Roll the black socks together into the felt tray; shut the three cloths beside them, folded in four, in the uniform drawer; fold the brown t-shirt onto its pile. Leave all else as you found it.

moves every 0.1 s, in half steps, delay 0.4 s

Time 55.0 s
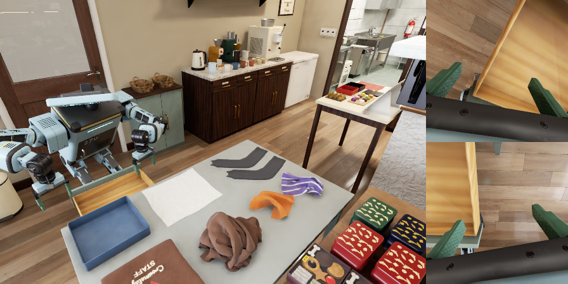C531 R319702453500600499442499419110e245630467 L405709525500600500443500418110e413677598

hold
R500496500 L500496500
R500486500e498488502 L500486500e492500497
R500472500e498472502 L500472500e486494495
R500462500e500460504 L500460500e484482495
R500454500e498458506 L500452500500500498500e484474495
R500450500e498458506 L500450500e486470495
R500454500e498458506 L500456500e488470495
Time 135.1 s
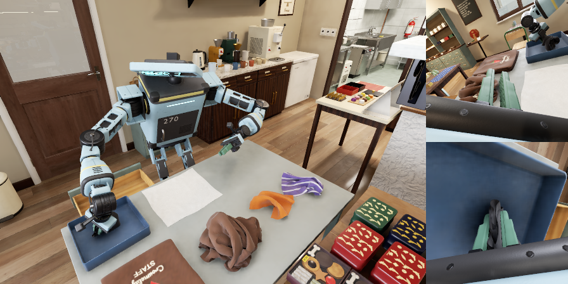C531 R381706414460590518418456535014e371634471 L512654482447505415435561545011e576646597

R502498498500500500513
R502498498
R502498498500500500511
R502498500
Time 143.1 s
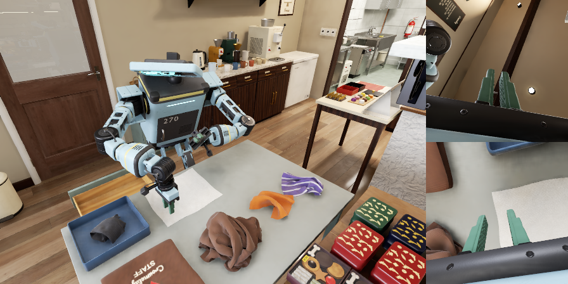C531 R454689428500600500435500576033e389628468 L485624465497450413576443530011e548657559

L536584471537482565500e483488483
L544584477535476563500e487486483
L547582486532472561500e489486485
L549578492530468560500e493484487
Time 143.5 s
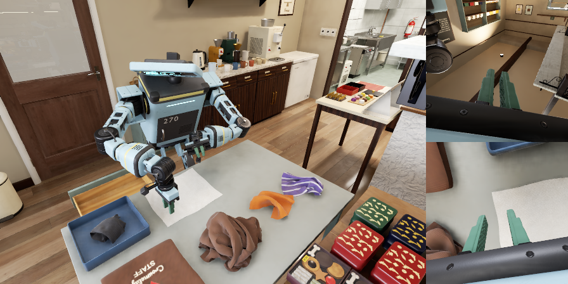C531 R454690428500600500435500576033e389628468 L491642454521487403597489522011e540656553

L548572498528464558500e493482489
L546568505528462556500e495482490
L541562513526460554500e499480490
L535556519522458552500e499482492
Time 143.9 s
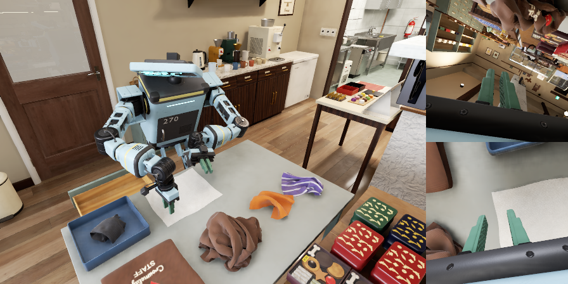C531 R454690428500600500435500576033e389629468 L501661450536524410587527542011e538653550

L528548522520456550500e497482492
L522542526521458546500e497482492
L514538529521458544500e496486494
L508530531521458540500e496484494
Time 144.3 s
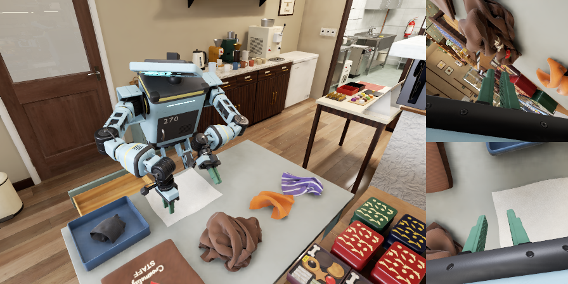C531 R454690428499600500435500576033e389629468 L509674451542554427558546567011e538650548

L504524530519460538500e497486492
L500520528517462535500e498486494
L496514528518464531500e498486494
L492508527518466527500e496488494
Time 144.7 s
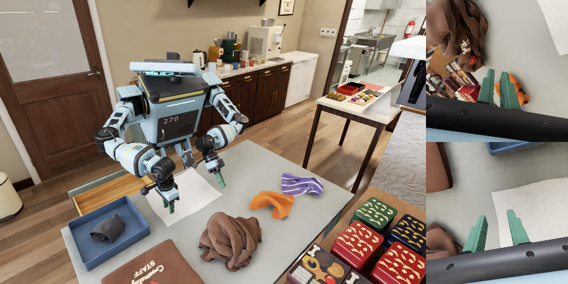C531 R454689428500600500435500576033e389628468 L515684457537580454509546588011e537646546

L490506525516468525500e496490496
L490502521514470523500e498488496
L491500519514474521500e498490496
L489498517513476519500e498492498
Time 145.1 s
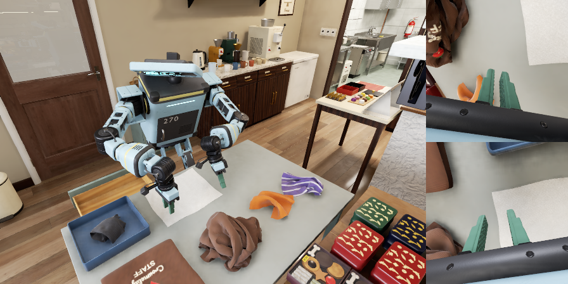C531 R454689428500600500435500576033e389629468 L514688463526592472477534591011e537644546

L489494515511480517500e498492498
L489496513511484513500e496494498
L491498511509486511500e498496498
L493496510507488509500e500496498
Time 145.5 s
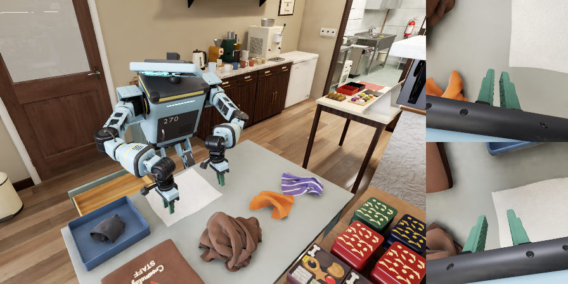C531 R454690428499600500435499576033e389629468 L512689468512599489449515585011e536641545

L498496506506490506500e500496500
L498498504504494504500
hold
hold
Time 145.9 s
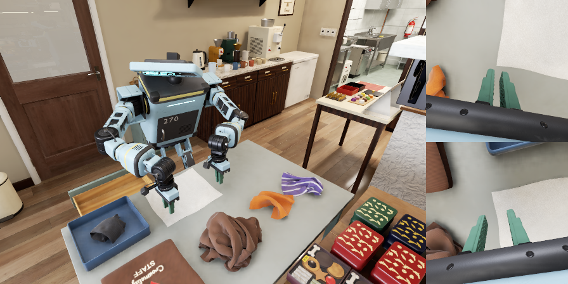C531 R454690428500600500435500576033e389629468 L509688471503600497438504578011e536640544

hold
R500510500 L498512502500500502504
R498522500 L498524502500500502509
R496532500 L500536502
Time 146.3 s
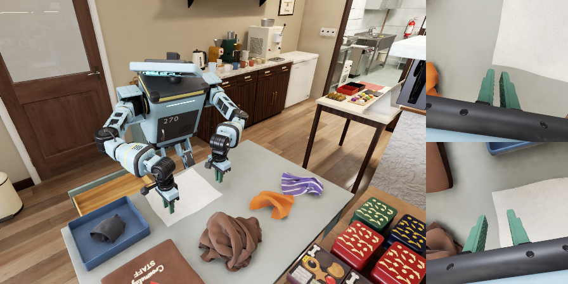C531 R454690428500600500435500576033e389629468 L509687472500600500435500576011e536640544

R496534500 L500540502500500500504
R496538500e498512502 L500544502
R496542500e500512502 L500548502500498500505
R496542500 L500548502
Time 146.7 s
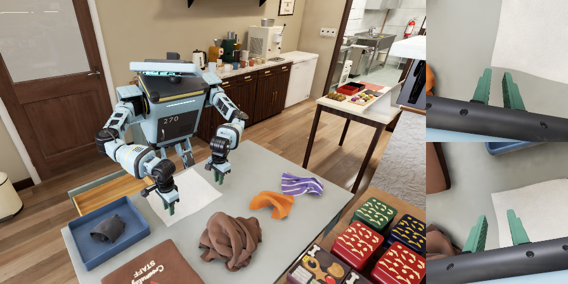C531 R454693428499600500435499576033e389630468 L509691472500600500435500576020e536641544

R496538500 L500544502500500500504
R496534500 L500536502
R498526500 L500528502
R500520502 L500522500
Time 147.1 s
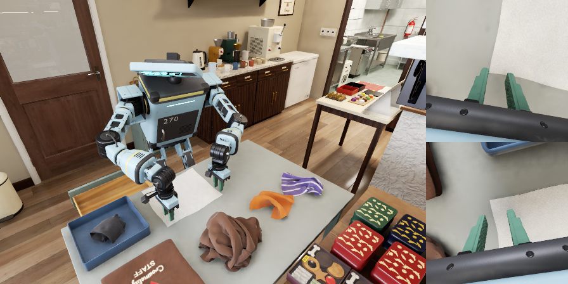C531 R453703428500600500435500576033e389634469 L509702473500600500434500575028e534647546

R500518500 L500518500
R500514500 L500514500
R500512500 L500512500
R500510500 L500510500
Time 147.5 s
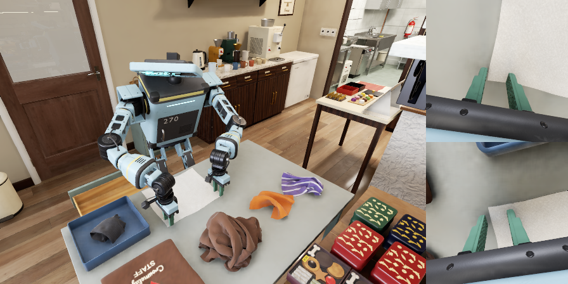C531 R452709428499600500435499576033e390637469 L509709473500600500435500576032e533651546

R500508500 L500508500
hold
hold
R500508500500500500493 L500508500500500500494
